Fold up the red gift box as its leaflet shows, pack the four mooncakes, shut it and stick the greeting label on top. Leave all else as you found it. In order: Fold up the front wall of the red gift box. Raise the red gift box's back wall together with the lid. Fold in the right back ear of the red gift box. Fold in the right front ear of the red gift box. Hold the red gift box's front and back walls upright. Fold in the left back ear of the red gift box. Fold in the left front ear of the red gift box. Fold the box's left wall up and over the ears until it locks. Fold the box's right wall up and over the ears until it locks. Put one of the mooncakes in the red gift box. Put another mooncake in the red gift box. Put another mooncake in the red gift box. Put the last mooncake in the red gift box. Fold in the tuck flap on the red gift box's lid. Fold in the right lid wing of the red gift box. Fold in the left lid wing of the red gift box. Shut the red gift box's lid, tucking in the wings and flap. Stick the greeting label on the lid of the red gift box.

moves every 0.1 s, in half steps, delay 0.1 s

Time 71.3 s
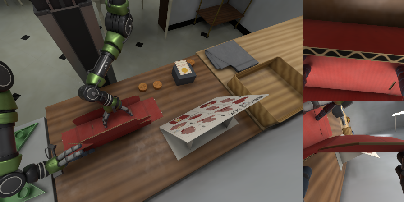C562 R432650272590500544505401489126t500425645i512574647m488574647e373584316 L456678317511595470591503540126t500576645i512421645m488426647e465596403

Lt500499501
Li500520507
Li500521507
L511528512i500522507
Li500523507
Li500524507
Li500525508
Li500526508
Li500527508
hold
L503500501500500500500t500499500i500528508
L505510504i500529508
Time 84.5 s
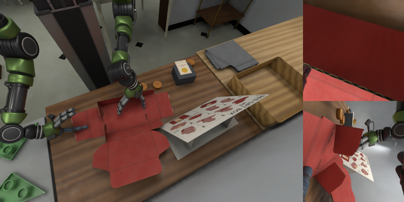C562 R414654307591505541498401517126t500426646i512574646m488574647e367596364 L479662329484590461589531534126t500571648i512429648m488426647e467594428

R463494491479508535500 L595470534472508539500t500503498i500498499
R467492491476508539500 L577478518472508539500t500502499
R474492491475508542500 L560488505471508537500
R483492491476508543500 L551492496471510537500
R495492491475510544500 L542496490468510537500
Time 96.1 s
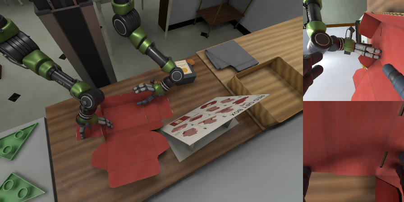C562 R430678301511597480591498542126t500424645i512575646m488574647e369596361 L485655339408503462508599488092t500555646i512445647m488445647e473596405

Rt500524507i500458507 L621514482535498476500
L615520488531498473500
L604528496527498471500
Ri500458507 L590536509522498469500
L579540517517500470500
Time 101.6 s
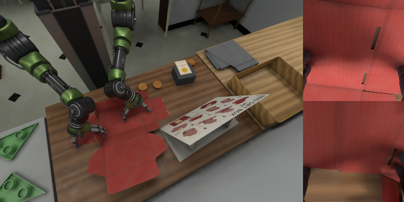C562 R423678290514598483586497551126t500423645i512576646m488574647e368596361 L480678324505597477594503534126t500579644i512426647m488426647e468596413

R471504452497490502500 L453514478501486497500t500490504
R479504463498492501500t500501501i500496502 L463514484t500490504
R486504476t500502501 L473514490502494499500t500489504
R492504486498498501500i500495502 L483514494502496499500
Ri500494502 Lt500489504
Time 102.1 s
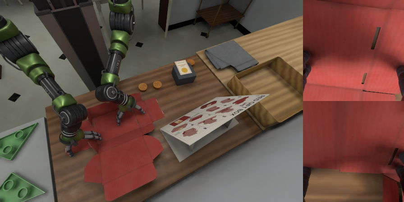C562 R418678282515597483582497557126t500424645i512577646m488574647e369596361 L473678320507597477591503541126t500577645i512426647m488426647e467596406

Rt500502501
Ri500493503 Li500502500
Ri500492503 Lt500489504
hold
Ri500491504 Lt500488504
L496524500
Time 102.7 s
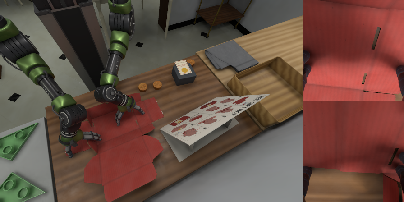C562 R418678282515597483582498557126t500425645i512577645m488574647e369596361 L472678320508597478591502541126t500576645i512426646m488426647e467596405

R497500499i500490504 L496534500
R495488507 Lt500488504
R489476518i500490503 L496534500i500502502
R484472537
R478472551i500501500
R475466558497508499500t500499500i500506498 Lt500487505
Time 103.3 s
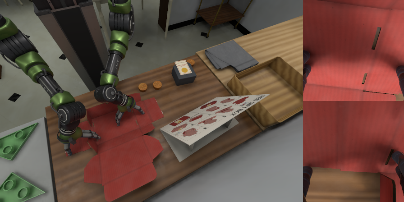C562 R417675284514597482582498557126t500426646i512567649m488574647e366596363 L472678320507597477591503541126t500576645i512426646m488426647e467596405

R475452558496518498500i500506498
R477436550494528494500i500504498 Lt500486505
R482428542495534491500
R483436530501538486500 Li500501501
R483450519507538480500i500501500
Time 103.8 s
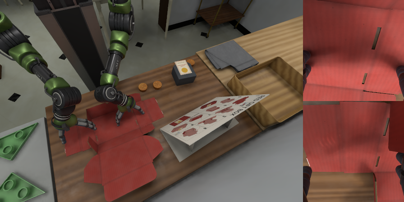C562 R412665295514596477588498547126t500425646i512573647m488574647e357595372 L472678320507597477591503541126t500576645i512426647m488426647e467596405

R482464508514536476500 Lt500485506
R482474501519534473500
R483480498520534470500 L496536500
R484484495522534469500
R484488495522534469500 Lt500485505
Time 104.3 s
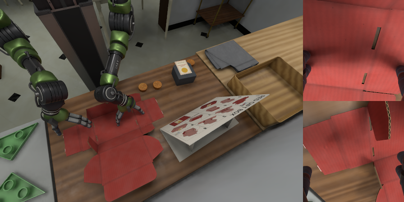C562 R409657298524595480595480523126t500425646i512574647m488574647e355594376 L472678320507597477591503541126t500576645i512426647m488426647e467596405

R484490495523534468500
R484492495523534468500 Lt500484505
R485492494523534468500
R487494494523532468500
R489496493523532468500 Li500502500
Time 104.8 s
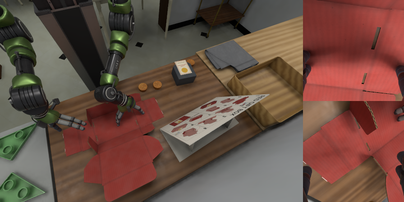C562 R406655299541590487591459497126t500425646i512574647m488574647e358594379 L473678320507597477591503541126t500576645i512426647m488426647e467596405

R490500490523532468500
R492502491526532469500
R493502488526532469500
R494504490526532469500 Lt500483506
R496506489526532469500 Li500502502
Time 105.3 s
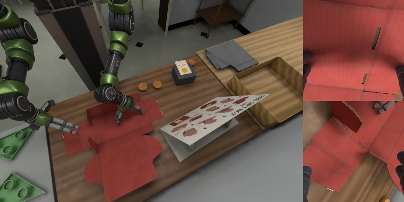C562 R405654298557582490577443470126t500425646i512574647m488574647e362594379 L472678320508597478591502541126t500576645i512426646m488426647e467596405

R496508489526532469500
R498508488526532469500
R499510487526532469500 Lt500483506
R499512487527532471500
R499512487526532469500 Li500503502
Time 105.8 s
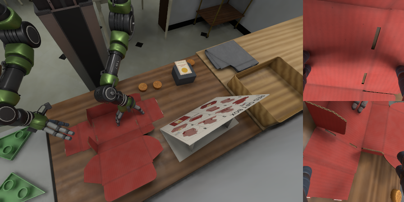C562 R404655296571570489554437445126t500425646i512574647m488574647e366595376 L472678320508597478591502541126t500576645i512426646m488426647e467596405

R499512487526532469500 Lt500482506
R499512487528532468500
R499512487528530468500
R500512488527530471500 Li500503501
R499508489519522480500
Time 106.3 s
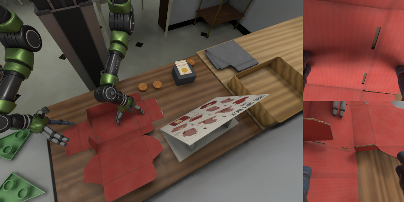C562 R404657294581556485527440425126t500425646i512574647m488574647e368595372 L472678320508597478591502541126t500576645i512426647m488426647e467596405

hold
R500502496504504495500
hold
Lt500481506
hold
